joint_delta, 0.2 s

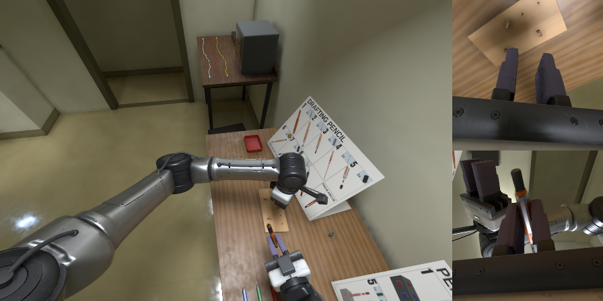R joints 30 32 -70 123 0 -33 25, 408 42 176, 55 80 -25, -83 49 -26, 12. L joints 55 24 -62 91 60 -95 -30, 545 94 146, 2 -9 -100, -100 -7 -2, 24. Torso joints 387. Base. Camera 216 52 751, 46 43 -78, 68 -74 0

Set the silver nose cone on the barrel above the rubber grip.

R500500500500500500500488 L483460491398450526571500 B500500500
